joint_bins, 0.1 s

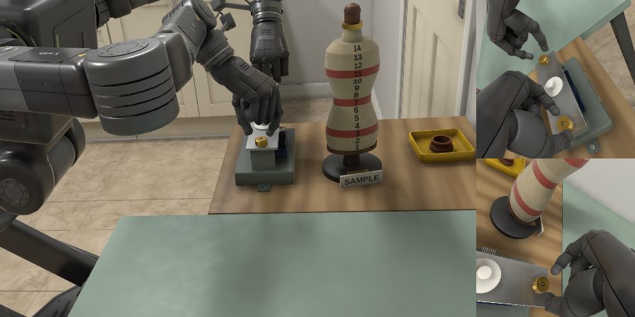R joints 103 30 -91 122 58 -102 108, 464 -86 115, 0 0 -100, 94 -33 0, 13, tips 12 27 124, 16 66 124, 7 44 64, -9 41 57, -22 41 52. L joints 106 45 -95 105 114 -56 -35, 461 82 118, 0 -1 -100, -3 100 -1, 12, tips 19 -29 124, 15 -68 124, 7 -43 67, -10 -39 60, -22 -40 54. Torso joints 184. Base. Camera 559 -919 518, -15 86 -48, 99 11 -10

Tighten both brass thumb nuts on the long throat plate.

131 137 129 135 129 136 115 67 128 128 128 128 128 128 128 128 129 128 128 130 128 128 129 135 138 126 140 121 130 147 62 128 128 128 128 129 128 128 128 130 128 128 128 128 128 129 127 128 128 128
